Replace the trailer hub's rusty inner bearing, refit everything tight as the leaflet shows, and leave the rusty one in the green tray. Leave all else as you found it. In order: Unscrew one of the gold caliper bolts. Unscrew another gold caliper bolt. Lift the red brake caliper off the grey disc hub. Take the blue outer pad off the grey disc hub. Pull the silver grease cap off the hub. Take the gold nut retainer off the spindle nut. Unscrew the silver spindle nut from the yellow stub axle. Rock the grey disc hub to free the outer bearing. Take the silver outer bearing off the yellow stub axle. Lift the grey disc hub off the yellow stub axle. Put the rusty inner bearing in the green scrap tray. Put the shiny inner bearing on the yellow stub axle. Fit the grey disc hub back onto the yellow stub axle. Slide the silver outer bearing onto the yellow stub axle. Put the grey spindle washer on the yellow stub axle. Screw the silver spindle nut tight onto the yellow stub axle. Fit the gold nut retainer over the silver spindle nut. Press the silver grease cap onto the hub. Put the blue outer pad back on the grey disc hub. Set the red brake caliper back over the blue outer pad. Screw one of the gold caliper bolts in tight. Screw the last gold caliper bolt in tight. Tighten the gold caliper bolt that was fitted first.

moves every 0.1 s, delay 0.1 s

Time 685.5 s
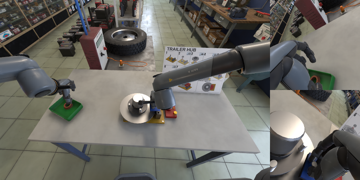C548 R528636343499600501512499599010t517533623i525560624m506559624r487542557e593531304 L423614338500600500529500404029t518484608i527422609m506456575r487460566e379527252 E498549

Rt500494500i501507500m500507500r500500502
Rt500488500i501512500m500512500r500499505
Rt500487500i501512500m500512500r500498506
Rt500489500i501510500r500499506
R501498501t500496500r500500505
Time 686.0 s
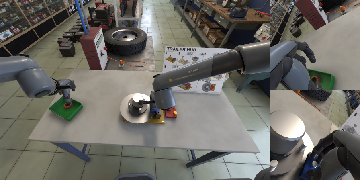C548 R528636343499600501512499599033t517521623i526571624m506570624r487540562e593531304 L423614338500600500529500404029t518484608i527422609m506456575r487460566e379527252 E498549

R500483501t500503501m500502501
R501467501500499500500t500498501i500504501m500506501
R510461501500497500500t500496500
R521465502500494500500i500502500m500504500
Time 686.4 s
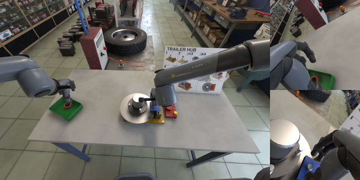C548 R529627343499600501511499599041t517519624i526577625m506576625r487540566e598524297 L423614338500600500529500404029t518484608i527422609m506456575r487460566e380526251 E498549

R537478504500490500500
R549493506500487500500t500499500e538498455
R548511506500487500500
R539525505500489500500
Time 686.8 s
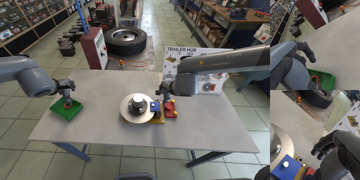C548 R546620345499600501495499600046t517516623i526578625m506578625r487540566e612523280 L423614338500600500529500404029t518484608i527422609m506456575r487460566e379527252 E498549

R523539503499494499500
R507544501
R499529500500500500500
R499509500
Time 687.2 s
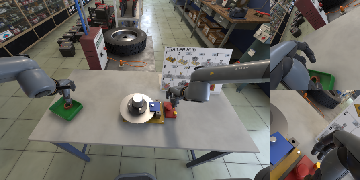C548 R554636346500600499487501599046t517515623i526578624m506578625r487540566e613529284 L423614338500600500529500404029t518484608i527422609m506456575r487460566e379526252 E498549

hold
hold
hold
R500513501500501500500
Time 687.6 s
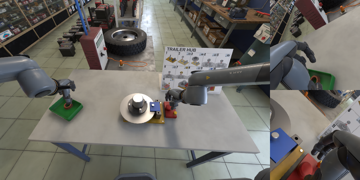C548 R554637346500600500487500599046t517515623i526578625m506578625r487540566e613530284 L423614338500600500529500404029t518484608i527422609m506456575r487460566e379527252 E498549

R501525502500503500500
R501526501
R501520500
R500511499
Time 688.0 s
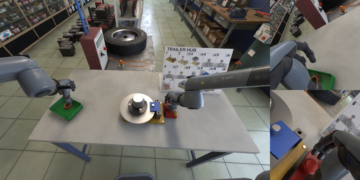C548 R554646346500600500490500599046t517515623i526578624m506578625r487540566e611536288 L423614338500600500529500404029t518484608i527422609m506456575r487460566e380526252 E498549

R500503499
hold
R500500500t500503500i500498500m500497500
Rt500505500i500495500m500495500
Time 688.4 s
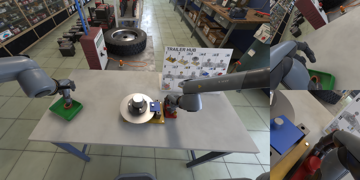C548 R554648346500600500490500599046t517515623i526578624m506578625r487540566e611536289 L423614338500600500529500404029t518484608i527422609m506456575r487460566e380527252 E498549

Rt500505500m500495500
Rt500504500i500495500m500495500
Rt500504500i500496500m500495500
Ri500496500m500495500
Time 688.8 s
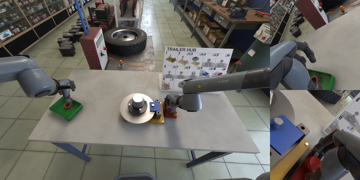C548 R554648346500600500490500599034t517521623i526572625m506571625r487540566e611536289 L423614338500600500529500404029t518484608i527422609m506456575r487460566e379526252 E498549

Rt500504500i500501500m500499500
Rt502520495i499490498m500490496r500500499
Rt505541483i498479493m500480491r500500497
Rt506547476i498474491m500476488
Rt507547475i498473490m500475488r500500497
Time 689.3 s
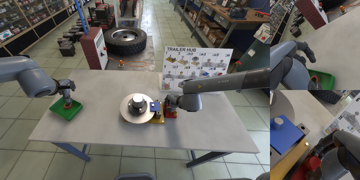C548 R554648346500600500490500599028t516525623i526570624m506569624r487540564e611536289 L423614338500600500529500404029t518484608i527422609m506456575r487460566e379527252 E498549

Rt507547474r500500497
Rt508548474i498473490m500474487r500500497
Rt508548473i498472490m500473487r500500497
Rt508549472i498471489r500500497
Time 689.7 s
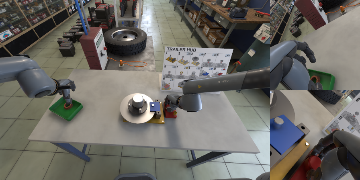C548 R554648346500600500490500599027t516526623i526570624m506569624r487541561e611536289 L423614338500600500529500404029t518484608i527422609m506456575r487460566e379526252 E498549

R500497500t509550471m500472486
R500485500r500501498e499488496
R500472500e501481490
R499466500
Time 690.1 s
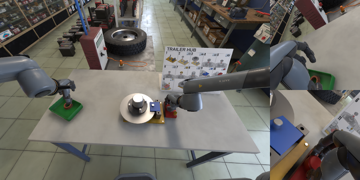C548 R554644346500600500490500599027t516526623i526570624m506569624r487541558e611532286 L423614338500600500529500404029t518484608i527422609m506456575r487460566e379527251 E498549

R498464500r500501499
R498463500
R497463500
R486465499500499498500
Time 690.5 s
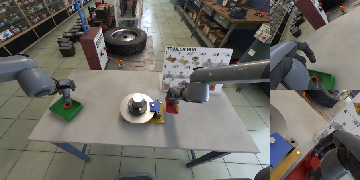C548 R554629346500600500490500599027t516526623i526570624m506570625r486542557e614525279 L423614338500600500529500404029t518484608i527422609m506456575r487460566e379526252 E498549

R472469496500499496500
R455480495500499494500
R445494493500499494500e460489543
R452510494500499495500
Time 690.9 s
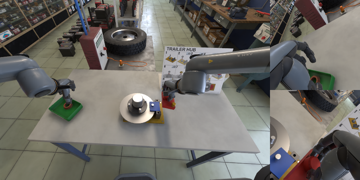C548 R539619345506600500489500599027t516526623i526570624m506569625r486542557e604520289 L423614338500600500529500404029t518484608i527422609m506456575r487460566e379526252 E498549

R467519496501500496500
R484515497
R496504498
hold
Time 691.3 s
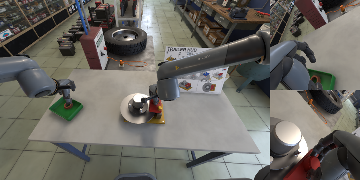C548 R528625343510599501489500599027t516526623i526570624m506569625r486542557e595522298 L423614338500600500529500404029t518484608i527422609m506456575r487460566e380526251 E498549

R501498499500499500500
hold
R499498500
hold
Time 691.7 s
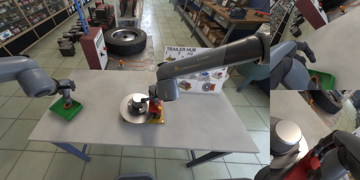C548 R528625343510599501488500599027t516526623i526570624m506569625r486542557e595523299 L423614338500600500529500404029t518484608i527422609m506456575r487460566e379527252 E498549

hold
hold
R500498499
R500498499
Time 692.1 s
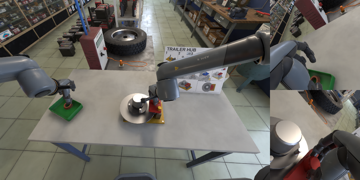C548 R528625343510599501488500599027t516526623i526570624m506569625r486542557e595522299 L423614338500600500529500404029t518484608i527422609m506456575r487460566e379527252 E498549

hold
hold
hold
R499499499500498496500
R499500500499496492500
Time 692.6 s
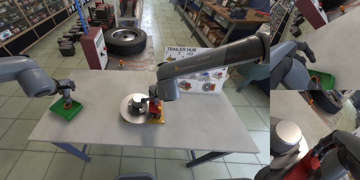C548 R528625343511599501488500599027t516526623i526570624m506569625r486542557e594522299 L423614338500600500529500404029t518484608i527422609m506456575r487460566e379526252 E498549

R499499500499495491500
R498498500500495492500
R499499500500496495500
hold
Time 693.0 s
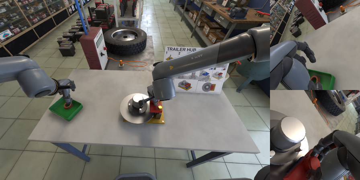C548 R528625343522597502481503598027t516526623i526570624m506569625r486542557e590521301 L423614338500600500529500404029t518484608i527422609m506456575r487460566e380526252 E498549

hold
R500498499
hold
hold
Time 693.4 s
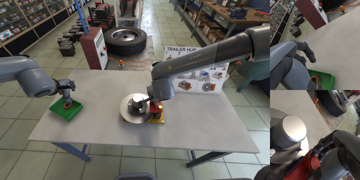C548 R528625343523597501480503598027t516526623i526570624m506569625r486542557e590521301 L423614338500600500529500404029t518484608i527422609m506456575r487460566e379526252 E498549

R499498499
R499498499
hold
hold
R501501499502500501500
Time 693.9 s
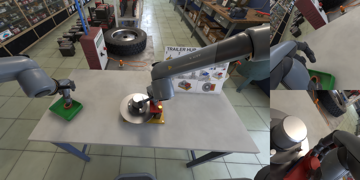C548 R527625343523597501480503598027t516526623i526570624m506569625r486542557e590521301 L423614338500600500529500404029t518484608i527422609m506456575r487460566e379526252 E498549

R501504499503499502500
R501506499502499501500
R501506499
R500505499
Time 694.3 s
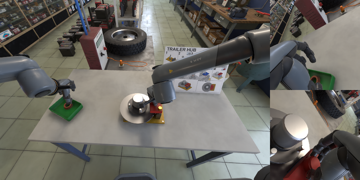C548 R528628343521598504479500598027t517526623i526570624m506569625r486542557e590523302 L423614338500600500529500404029t518484608i527422609m506456575r487460566e379527252 E498549

R500505500
R500506500
R501506500
R501505500500500500500
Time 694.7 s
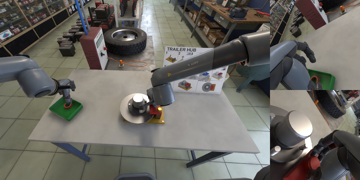C548 R528630343521598505479499598027t517526623i526570624m506569624r486542557e590524303 L423614338500600500529500404029t518484608i527422609m506456575r487460566e380527252 E498549

hold
hold
R501501500
R500498499
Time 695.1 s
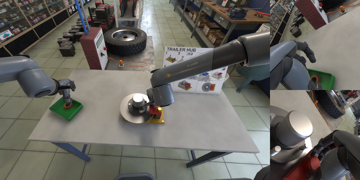C548 R528630343521598506479499598027t517526623i526570624m506569624r486542557e590524303 L423614338500600500529500404029t518484608i527422609m506456575r487460566e380527252 E498549

hold
hold
hold
R499494499
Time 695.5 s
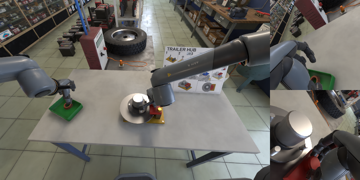C548 R527630343521598505479499598027t517526623i526570624m506569624r486542557e590524303 L423614338500600500529500404029t518484608i527422609m506456575r487460566e379526252 E498549

R499491500
R500489500
R500489500
R500488501500499502500
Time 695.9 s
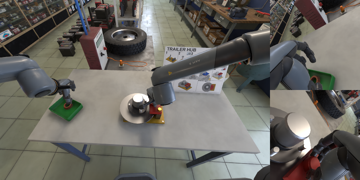C548 R528628342521598504479500598027t517526623i526570624m506569625r486542557e591523301 L423614338500600500529500404029t518484608i527422609m506456575r487460566e379526251 E498549

R501489501500498505500
hold
Rt507538475i498476490m500477488r500501500
R500503500499500500500t505524484i498478491m500490498
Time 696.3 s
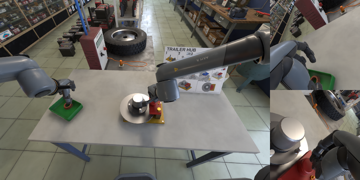C548 R528625343516599505477499597000t519553613i525558621m506546614r486542557e594522299 L423614339500600500529500404029t518484608i527422609m506456575r487460566e379527252 E498549

Rt498480510i501507503m500515511r500498510
Rt499486510i500502503m500511511
Rm500508509
Rt498496504i500497501m500500503
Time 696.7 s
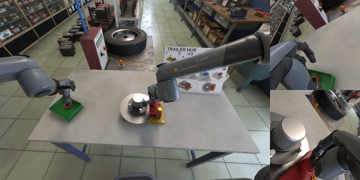C548 R528625343516599504477500597000t518543622i525561625m506553624r487540565e594522299 L423614338500600500529500404029t518484608i527422609m506456575r487460566e379526252 E498549

Rt499490501i500502500m500509500
Rt500487500i501506499m500514500
Ri501507499m500512500
Ri500504500
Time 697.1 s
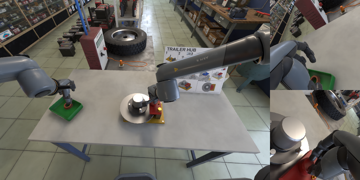C548 R528625343516599504477500597016t517531624i525565625m506563625r487541566e594522299 L423614338500600500529500404029t518484608i527422609m506456575r487460566e380527252 E498549

hold
hold
hold
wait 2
R505494493499496503500t500498500i500501500m500502500
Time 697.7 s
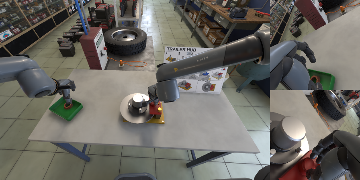C548 R528625343516599504477500597022t517528624i525567625m506566625r487541566e594522299 L423614338500600500529500404029t518484608i527422609m506456575r487460566e379527252 E498549

R510490486498491506500t500497500i500502500
R514492479498486508500
R516498476497485510500t500499500
R513505481497488508500
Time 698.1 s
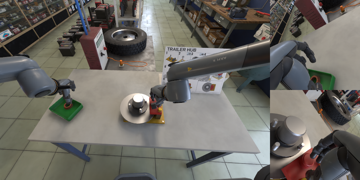C548 R532623336507600503462500593027t517525624i525569625m506568625r487541566e608521286 L423614338500600500529500404029t518484608i527422609m506456575r487460566e380527252 E498549

R508511489498492505500
R502515495
R499515499499499501500
R500510500
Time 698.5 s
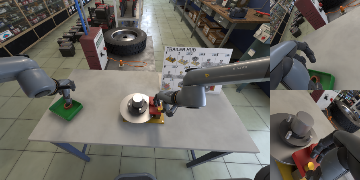C548 R535628332500600501453500588027t517525624i526569625m506568625r487541566e611524284 L423614338500600500529500404029t518484608i527422609m506456575r487460566e379527252 E498549

hold
Rm500501500
hold
hold
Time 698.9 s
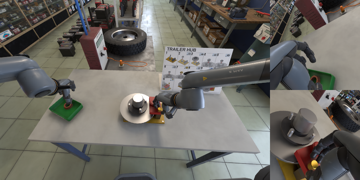C548 R535630332500600500453500588027t517525624i526569625m506568625r487541566e611525284 L423614338500600500529500404029t518484608i527422609m506456575r487460566e379527252 E498549

hold
hold
R500500501
hold
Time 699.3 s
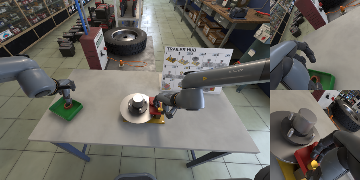C548 R535630332500600500453500588027t517525624i526569625m506568625r487541566e611525284 L423614338500600500529500404029t518484608i527422609m506456575r487460566e379527252 E498549

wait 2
Rt500505500i499495500m500495500
hold
Rt500505500i499494500m500495500
Rt500504500i499494500m500495500
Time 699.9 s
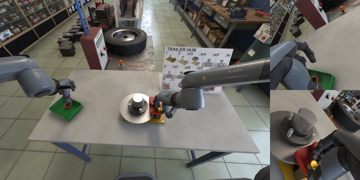C548 R535630332500600500453500588019t517529624i525565625m506564625r487541566e611525284 L423614338500600500529500404029t518484608i527422609m506456575r487460566e379527252 E498549

Rt500499500i499494500m500495500
Rt500499500m500495500
Rt500502499i500497499m500499499
Rt501513497i500494498m500496498r500500499
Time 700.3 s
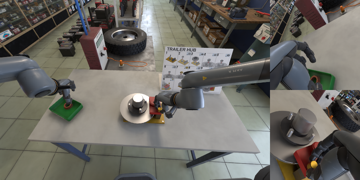C548 R535630332500600500453500588015t517529624i525560625m506559625r487541566e611525284 L423614338500600500529500404029t518484608i527422609m506456575r487460566e380527252 E498549

Rt502523493i499490496m500492496r500500497
Rt503528490i499487495m500489495
Rt503526490i499486495r500500497
Ri499485494m500488494r500500497
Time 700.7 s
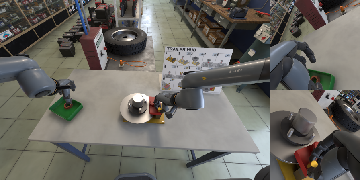C548 R535630332500600500453500588011t517532623i525560625m506559624r487541564e610525284 L423614338500600500529500404029t518484608i527422609m506456575r487460566e379527252 E498549

Rt502519494i499489496m500491496
Rt502518494m500492496r500500497
hold
R500500500499512499500r500501497
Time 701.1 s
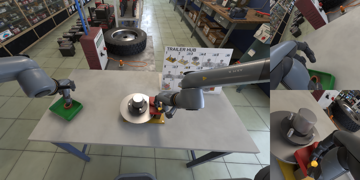C548 R535630332500600500453500588011t517532624i525560625m506559624r487541560e611525284 L423614338500600500529500404029t518484608i527422609m506456575r487460566e379527252 E498549

R500501500499534499500e492509516
R500501500499550499500t502520493m500491496r500501498
R500501501500555499500t503522492i499487495m500490496r500501498
R500501501500555499500t503524491i499486495m500489495e464513538
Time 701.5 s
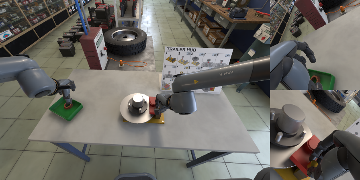C548 R535630332500600500506500600011t516532623i525560625m506559624r487542557e604530295 L423614338500600500529500404029t518484608i527422609m506456575r487460566e380527252 E498549

R500501502499555499500t504526490i499486495
R500501502499554499500m500489495
R500501502499555499500
R501501502499555499500
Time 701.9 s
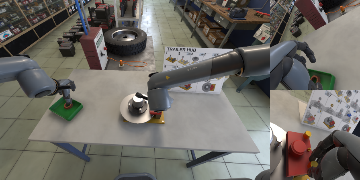C548 R535629332500600501577500563010t516532623i525559625m506559624r486542556e590538307 L423614338500600500529500404029t518484608i527422609m506456575r487460566e380527252 E498549

R501501502499555499500
R500501502499555499500
R500502502499554500500e492518505
R501502502499554500500e496507502
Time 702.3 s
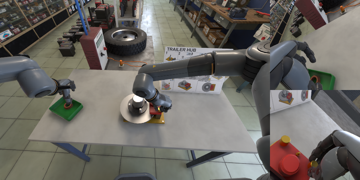C548 R534629332501600500599499485010t516532623i525559625m506559624r486542556e584547311 L423614338500600500529500404029t518484608i527422609m506456575r487460566e380526252 E498549

R501502502500555500500
R501501502500555500500
R501501501500555501500e517511494
R501502501500555501500
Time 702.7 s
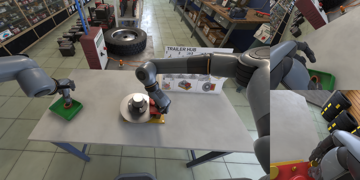C548 R535629332501600500557499418010t515533623i525559625m506560624r486542556e587551310 L423613338500600500529500404029t518484608i527422609m506456575r487460566e380526252 E498549

R501501501500555501500
R501501501500555500500
R501501501500556500500
R501501501500555501500
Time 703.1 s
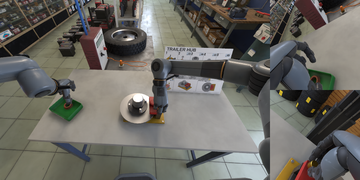C548 R535629332501600500478500402010t516533623i525560625m506560624r486542556e600554302 L423614338500600500529500404029t518484608i527422609m506456575r487460566e380527252 E498549

R501501500501555501500
R501501500501555501500t506525490i499485494m500488494
R501500500500556501500
R500500500500555501500
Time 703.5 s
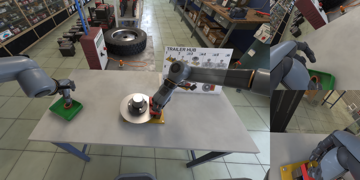C548 R535630331501600500413500451010t516533623i525560625m506559624r486542556e614552287 L423614338500600500529500404029t518484608i527422609m506456575r487460566e379527252 E498549

R500500500501555500500
R500499499501549501500
R500499499501538501500e507480484
R500499499500530501500e499476495
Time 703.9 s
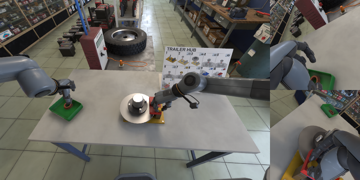C548 R535630331501600500403501524010t517533623i525560625m506559624r486542556e620545277 L423614338500600500529500404029t518484608i527422609m506456575r487460566e379527252 E498549

R499499499500527501500e494472502
R498499498500522501500t503514495i499492497m500493497e492474505
R499499498500513501500t500501500i500499500m500499500
R499499499500506501500t500499500i500501500m500501500
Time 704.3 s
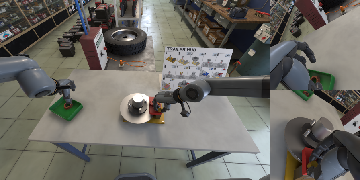C548 R535630331500600500418500557011t516532623i525560625m506559624r486542556e618535278 L423614338500600500529500404029t518484608i527422609m506456575r487460566e379526252 E498549

Rt501499500i500502500m500502500
Rt501499500i500502500m500502500
R499499499t500498500i500503500m500503500
Rt500496500i501505500m500505500r500499503
